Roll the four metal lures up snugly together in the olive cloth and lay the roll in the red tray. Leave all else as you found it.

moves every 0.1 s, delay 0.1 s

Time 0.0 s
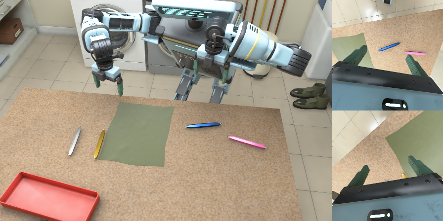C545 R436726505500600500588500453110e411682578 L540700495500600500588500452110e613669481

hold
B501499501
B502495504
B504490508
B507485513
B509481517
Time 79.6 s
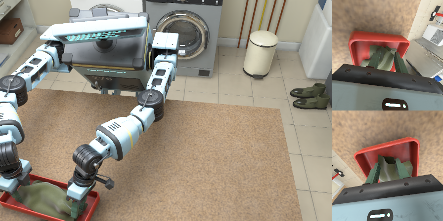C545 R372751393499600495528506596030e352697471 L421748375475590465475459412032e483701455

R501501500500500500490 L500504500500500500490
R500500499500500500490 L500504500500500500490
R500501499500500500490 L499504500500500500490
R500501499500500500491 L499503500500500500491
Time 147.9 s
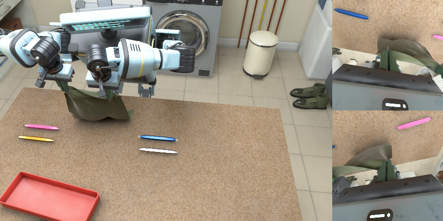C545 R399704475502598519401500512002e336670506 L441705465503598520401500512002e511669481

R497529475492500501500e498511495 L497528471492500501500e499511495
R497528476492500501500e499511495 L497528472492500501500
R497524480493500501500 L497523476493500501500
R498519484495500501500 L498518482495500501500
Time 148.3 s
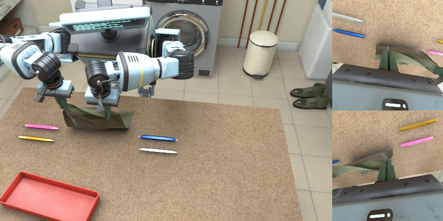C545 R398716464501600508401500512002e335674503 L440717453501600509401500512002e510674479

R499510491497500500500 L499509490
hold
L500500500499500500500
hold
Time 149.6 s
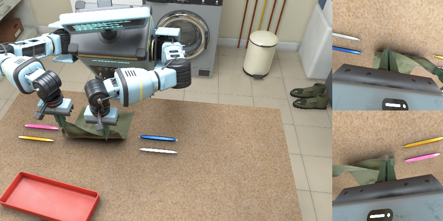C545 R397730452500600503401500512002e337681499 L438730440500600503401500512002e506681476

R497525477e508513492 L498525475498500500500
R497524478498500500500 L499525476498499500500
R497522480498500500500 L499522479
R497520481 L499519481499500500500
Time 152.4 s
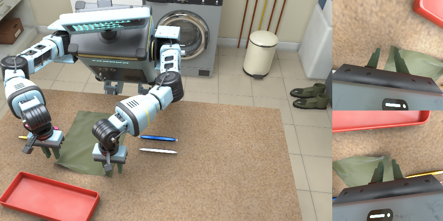C545 R391739427500600500401500512024e350688492 L448746416500600500401500512040e502691473

L507480504
L504490502
hold
hold
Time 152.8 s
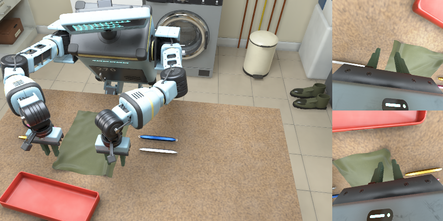C545 R391737427500600500401500512024e350688492 L450739418500600500401500512040e504688474

hold
hold
R493500508500511500526e487496506 L505495504500496500500
R484501516500523500500e475493511 L512491508500490500500
R478500522500532500500e468493515 L523493515500480500500
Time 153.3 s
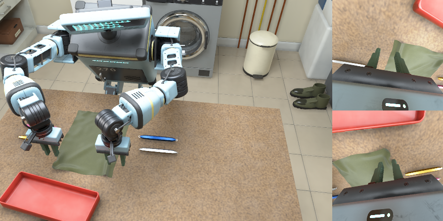C545 R389737430499600500403499523035e344686495 L452737419500600500400500508040e508686474

R476501525500537500500e465496518 L531500522501471500510
R475500526500539500500e465496520 L533502522501466500500
R474501527500539500500e467496521 L530503521501465499500
R473501527500539500500e469494523 L527501519500465499500
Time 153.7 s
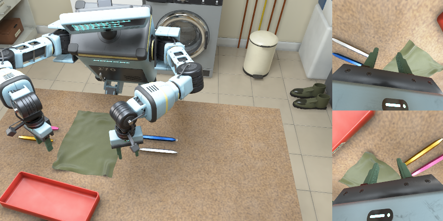C545 R379738440499600499429500570050e330684503 L464737427500600500406500465050e525684479

R473501527501540500500e471496523 L526501518500464500500e529494513
R474501526501540500500e473497524 L526502517501464500500e528495514
R475501525500538500500e475498524 L525502517501464500500e526496514
R478501522500533500500e478499522 L525502517501464500500e525497515
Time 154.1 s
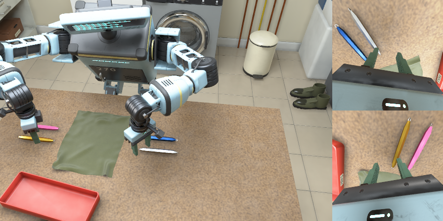C545 R367738452499600500480500598050e317683514 L475738435500600500437500422050e538682485

R483501518501527500500e484501517 L524502517501465499500
R491500510501515500500e492500509 L522501515500470499500
R497500503501505500500 L517502511500476500500
L510501506500486500500
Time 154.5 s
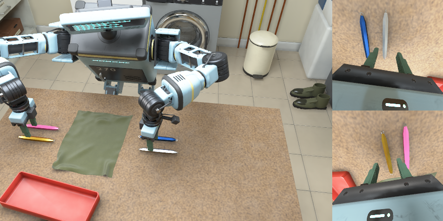C545 R361738458500600500512500599050e313683518 L485738441500600500480500402050e547681491

R500501500
L500499500501500500500
hold
hold
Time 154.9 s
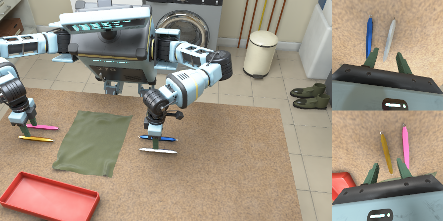C545 R361739458500600500512500599050e313683518 L487739442500600500488500401050e548681491

R502511500 L501512500
R503521500 L502522500
R503526500 L502527500
R503524500499501500500 L502525500
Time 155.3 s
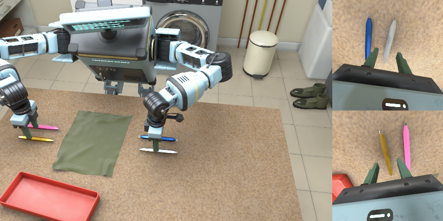C545 R362744458500600501512499599050e313686517 L487745442500600500488500401050e548685491

R502521501e500506498 L501521501
R501516501e500503499 L500516500e500503499
R500508500 L500508500
L500502500
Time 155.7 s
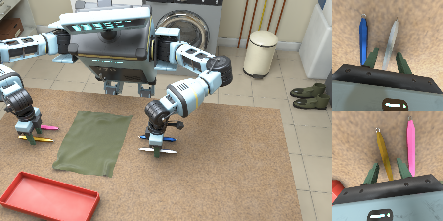C545 R363753458499600500512500599050e313688517 L488753442500600500488500401050e548687490

hold
R500500500500500500460 L500500500500499500460
R500500500500500500460 L500500500500499500460
R500500500500500500466 L500500500500500500466
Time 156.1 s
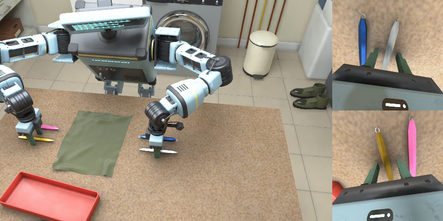C545 R363753458500600500512500599035e313688517 L488753442500600500489500401035e549687490

hold
hold
hold
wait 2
R500488500 L500491500
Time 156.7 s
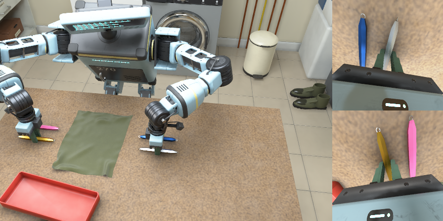C545 R363753458500600500512500599019e313688517 L488753442500600500488500401019e549687490

R501475500 L500480500
R506464499 L499468500
R515462500 L498463503
R535472498e521482486 L491466512500502500500e497484503
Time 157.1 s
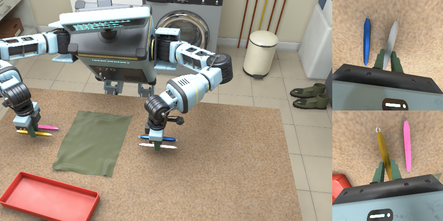C545 R366740458500600500513500599019e314683516 L487742443500600500489500401019e549683491

R555486498500501500500e532484475 L484474520500503500500e495484503
R567495498e539488471 L484484520500503499500
R570496497500501499500e545490470 L487492516500502500500
R570497497500501499500e550492471 L493497509
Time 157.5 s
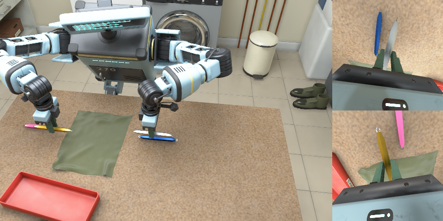C545 R392736457500600500514500599019e331678505 L481734451500600500485500401019e547678492

R569497497500501500500e552496474 L498499503500501500500
R563502498500501500500e550498479
R552509498e543501484 L500499500
R532519499
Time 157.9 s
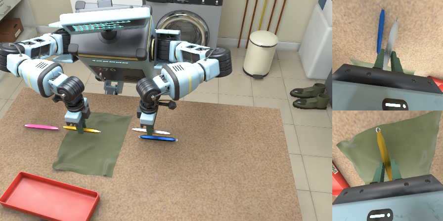C545 R419737456499600501515499599019e352677495 L481734451500600500484500401019e547678492

R513528499
R503530500
R500525500
R500518500
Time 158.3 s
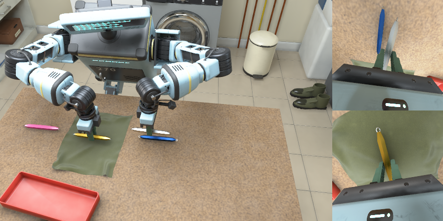C545 R423749456500600500515500599019e355683492 L480734451500600500484500401019e547678492

R499513500
R499506500
R499502500500501500510
R500500500500501500507
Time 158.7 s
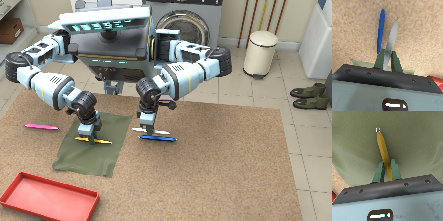C545 R423752456500600500516500599028e355685492 L480734451500600500484500401019e547678492

hold
hold
hold
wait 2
R500489500e500490503
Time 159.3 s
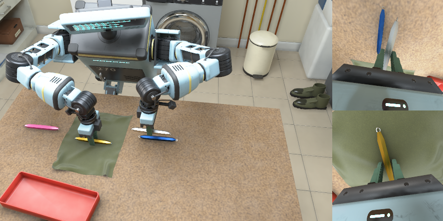C545 R423753456500600500516500599026e355685492 L481734451500600500484500401019e547678492

R499476501 L498499501
R497465501 L489499503
R491463503 L477500506
R472473508500499500500e474487513 L459500509
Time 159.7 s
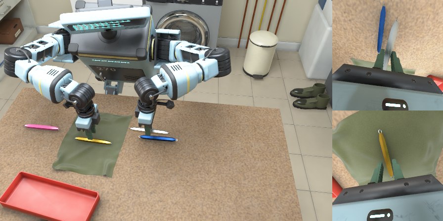C545 R421740457500600500516500599026e353678494 L476734453500600500484500401019e544677490

R452488515500499500524e455491520 L445500513e461490482
R440498519500499500500e445498525 L437500515e452489481
R436502520e444503530 L434500515e448490482
R436503520500499500500e445506534 L434501516e444493485
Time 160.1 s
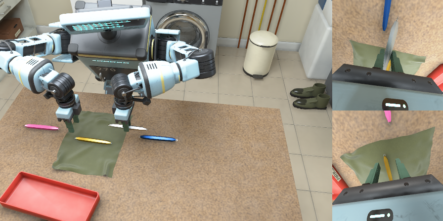C545 R397737464500600499515501599050e331677505 L450734459501600500484500401019e524673482

R436503520501498500500e449509538 L436501515e445495489
R438503519e454511539 L444506513e450500492
R443503518500499500500e461511539 L455513511e459505494
R457502514500499500500 L474522506e474509495
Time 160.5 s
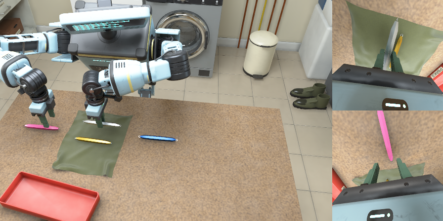C545 R371738472501600500513500599050e311681522 L426738465500600500484500401019e502673478

R472501509 L490529503
R488500504 L499528500
R497500501 L501524500
L500517500
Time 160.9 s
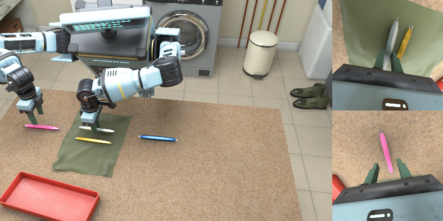C545 R363738474501600500512500599050e306683528 L423749466500600500484500401019e499679476

L500512500
L500506500
L501502500500499500510
L500500500500499500507
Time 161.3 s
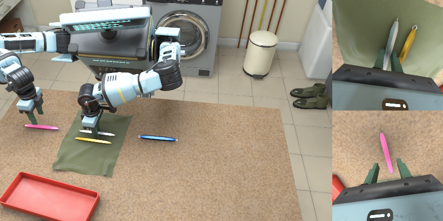C545 R363738474500600500512500599050e306683527 L423753466500600500484500401022e498681476

hold
L500500500
hold
hold
R500511500 L500488500
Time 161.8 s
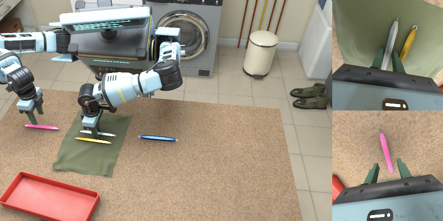C545 R363738474500600500512500599050e306683527 L423753466500600500484500401026e498681476

R500522501500499500500 L501475500e502485505
R500526501 L505465499e508481507
R500524501 L512463499e514481508
R500521501 L533474497e533488507
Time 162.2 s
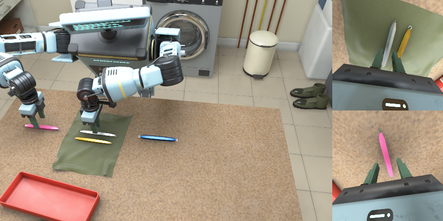C545 R363747474500600500511500599050e306687526 L424741465500600500484500401026e502674478

R500516500 L554490494500500500524e552495508
R501508499 L566500493500499500500e562502511
R501503500500500501460 L569502493e562506515
R500500501500500501460 L569503493500499500500e562509520
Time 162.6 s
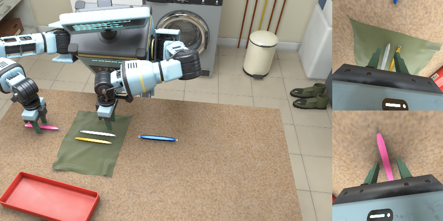C545 R363753474500600500511500599049e306689526 L448737463500600500485500401050e526674483

R499500500500500500466 L569503494500499500500e558511524
L568503494e555521525
R500500500 L562503494500499499500e549525525
L548503494500498499500e534517521
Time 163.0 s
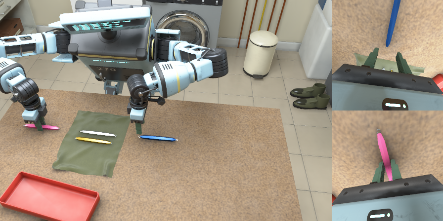C545 R363753474500600500511500599019e306689526 L477738460499600499487499401050e551682494

L531501496
L515500498
L505500499
hold
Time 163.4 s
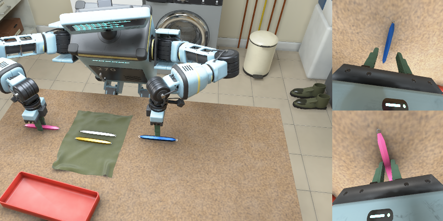C545 R363753474500600500511500599019e306689526 L489739458500600499488499401050e557684498

hold
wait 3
L499500499
hold
hold
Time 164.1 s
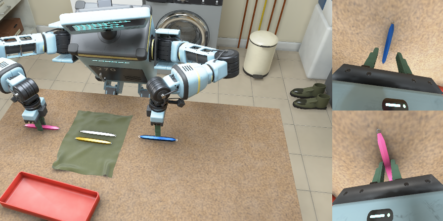C545 R363753474500600500511500599019e306689526 L489739458500600499488499401050e556684498

hold
R500489500 L500511500
R501477500 L499522500
R504466498 L499526500
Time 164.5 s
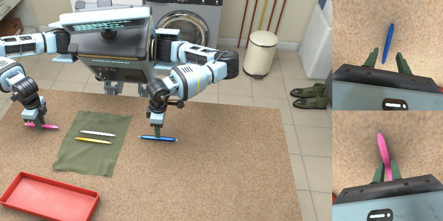C545 R363748475500600500511500599019e306687526 L488743458500600499488499401050e556686497

R511462496e510482494 L499524500501499500500
R530471490e521479480 L500521500
R549485484500501500500e534481466 L500516500
R560494481500502500500e543486459 L500509500
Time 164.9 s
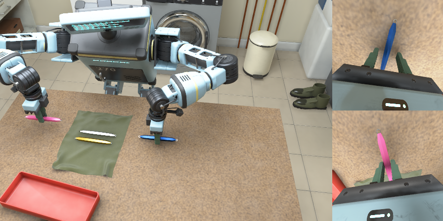C545 R375737471500600500512500599019e314679518 L488752458500600500489500401050e556689496

R564496480500502500500e549489459 L501503500500500500460
R564496480e552491463 L500500500499500500460
R564497480499501500500e555493467 L500500500500500500460
R562498480499502500500e555497472
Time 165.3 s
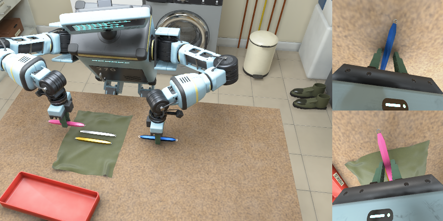C545 R403735462499600500514500599019e337675502 L488753458500600500489500401019e556690496

R558499481e553500477
R541510487e538506484
R523521492e521512489 L500498501
R508525496e507514493 L500491501
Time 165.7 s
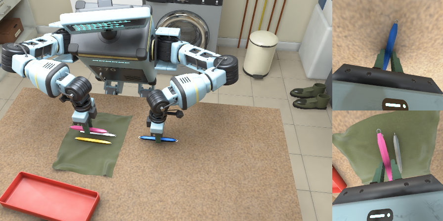C545 R422740457499600500515500599019e354678494 L488753458500600501489501401019e556690496

R502522499e501511496 L499481500
R500517501e499507498 L500470500e500486504
R500512500e500505499 L500463500e499483504
R499506500e500502499 L500467500e499486504
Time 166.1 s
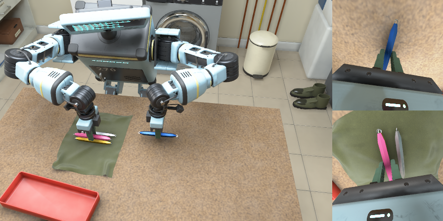C545 R422747456500600500515500599019e355681493 L488742458500600500489500401019e556685497

R499502500500500500510 L500477500500500500500
R500499500500501500507 L500488500
hold
R500500500
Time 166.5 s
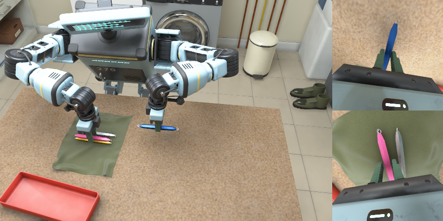C545 R422748456500600500516500599026e355682493 L488735458500600500489500401019e555683498

hold
hold
hold
R500491500
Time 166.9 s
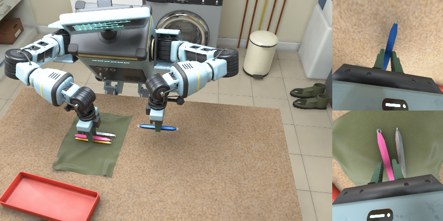C545 R422748456500600500516500599026e355682493 L488736458500600500489500401019e555683498

R499480500 L498499500
R492472500 L489499501
R482471501 L476499503500501500500
R464480501e470490514 L458499504
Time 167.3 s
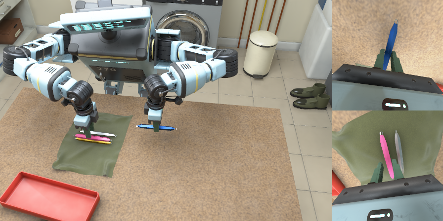C545 R419737456500600500516500599026e351677495 L483736459500600500488500401019e552682495

R448491502500500500514e458495518 L445498506500501500500e460487475
R440497502e453500521 L436498507e452485475
R438498502e454503524 L434498507499502501500e446488476
R438498502501499500500e457505526 L433499507e443492478
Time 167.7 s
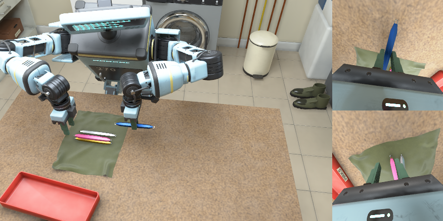C545 R394735457500600500516501599040e333677504 L457735462500600500486500401019e532676484

R440497502e460506527 L434498507500501500500e440494482
R443498502500500500500e465507526 L435499507500501500500e439496487
R448498502e471506524 L440501507500502501500e444498492
R461498502 L457511505
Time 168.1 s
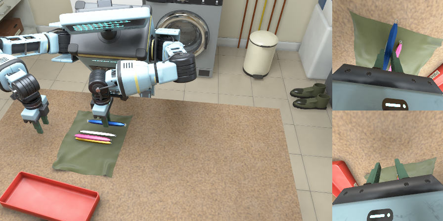C545 R369734458500600500515500599040e317680515 L429735465500600500484500401019e506675478

R475498501 L476521502
R489500500 L491525500
R497500500 L498522499
R500500500 L501517500
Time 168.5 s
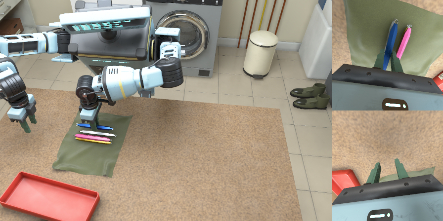C545 R363734458500600500515500599040e314681518 L423745466499600500484500401019e500680476

L501512500
L500506500
L500502500500500499510
L500500500500500500507
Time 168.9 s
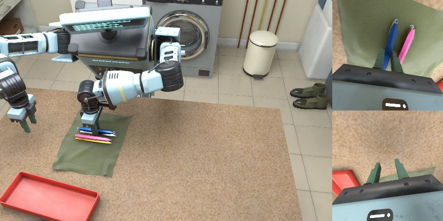C545 R363733458500600500516500599040e314681518 L423748466500600500484500401025e499682475

L500500500500500500500
hold
hold
hold
L501493500e501494502
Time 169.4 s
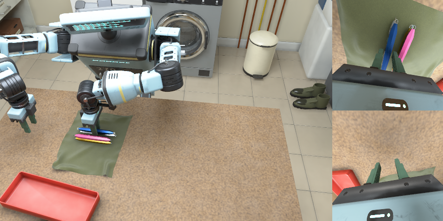C545 R363733458500600500516500599040e314681518 L423748466500600500484500401026e499682475

L500486500e501491503
L499481496e500491503
L499482492e498491503
L499487489e497494502
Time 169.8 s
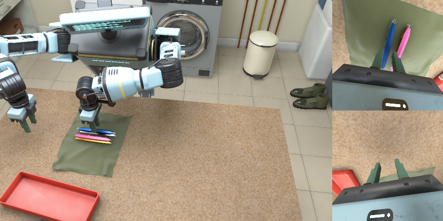C545 R363733458500600500516500599040e314681518 L423742464500600500484500401026e499678477

L499493489500500500540e497500500
L499497493500500500540
L499499497500500500540
L500500500500500500540
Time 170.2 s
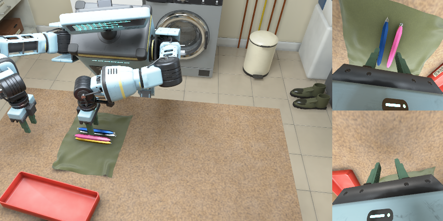C545 R363733458500600500516500599040e314681518 L422740461500600500484500401060e498678477

L500501500500500500532
hold
L500500500
hold
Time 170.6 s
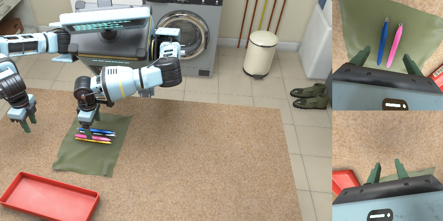C545 R363733458500600500516500599040e314681518 L422740461500600500484500401092e498678477

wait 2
L500506499
L500512499
L499516500
L499516500
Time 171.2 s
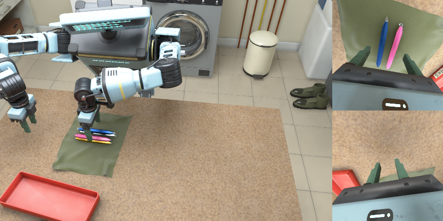C545 R363733458500600500516500599040e314681518 L422743460500600500484500401092e498680476

L500516500
L500515499
L500515499e497503499
L500514499e497503499
